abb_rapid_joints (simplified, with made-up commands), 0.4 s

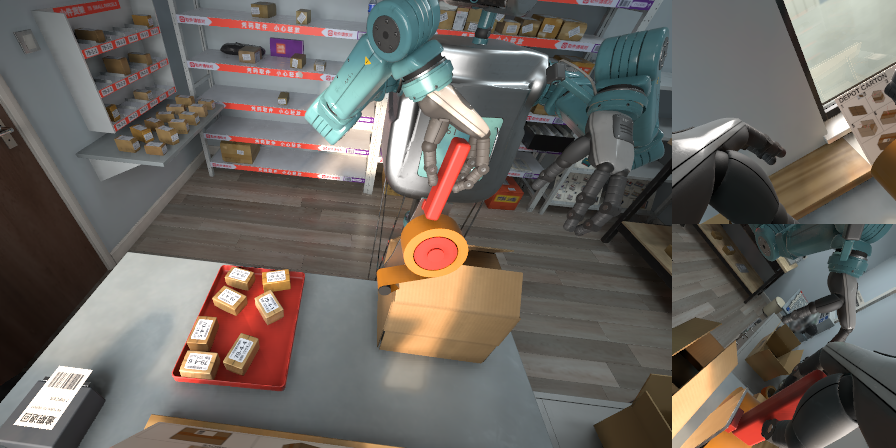R joints 81 26 -32 76 83 -104 -44, 521 -175 545, 19 -2 -98, 11 99 0, 17, tips 15 32 124, 21 63 125, 4 65 125. L joints 80 6 -44 86 40 -101 58, 540 -1 532, 3 -26 -97, -100 0 -3, 96, tips 15 9 124, 21 -101 126, 4 -103 125. Torso joints 548. Base. Camera 935 -344 797, -75 1 -66, -4 100 6
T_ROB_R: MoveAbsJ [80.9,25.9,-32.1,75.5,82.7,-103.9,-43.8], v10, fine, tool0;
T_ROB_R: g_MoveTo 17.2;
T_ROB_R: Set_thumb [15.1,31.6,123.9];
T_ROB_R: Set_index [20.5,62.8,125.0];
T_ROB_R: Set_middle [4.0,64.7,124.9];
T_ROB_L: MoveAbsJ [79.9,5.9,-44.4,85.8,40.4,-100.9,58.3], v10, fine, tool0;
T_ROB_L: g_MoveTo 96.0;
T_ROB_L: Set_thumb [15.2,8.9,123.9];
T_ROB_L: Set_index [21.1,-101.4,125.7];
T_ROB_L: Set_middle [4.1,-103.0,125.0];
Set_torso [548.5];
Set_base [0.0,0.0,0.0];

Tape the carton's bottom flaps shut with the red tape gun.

T_ROB_R: MoveAbsJ [73.1,37.9,-23.5,80.4,97.8,-100.6,-45.2], v200, fine, tool0;
T_ROB_R: g_MoveTo 1.9;
T_ROB_R: Set_thumb [16.0,57.6,113.9];
T_ROB_R: Set_index [19.7,45.7,118.0];
T_ROB_R: Set_middle [5.2,53.6,119.8];
T_ROB_L: MoveAbsJ [75.6,12.5,-59.0,99.3,43.1,-94.3,72.6], v300, fine, tool0;
T_ROB_L: g_MoveTo 83.8;
T_ROB_L: Set_thumb [15.3,6.0,124.6];
T_ROB_L: Set_index [21.1,-99.4,125.7];
T_ROB_L: Set_middle [4.1,-98.5,125.1];
Set_base [0.0,0.1,0.0];
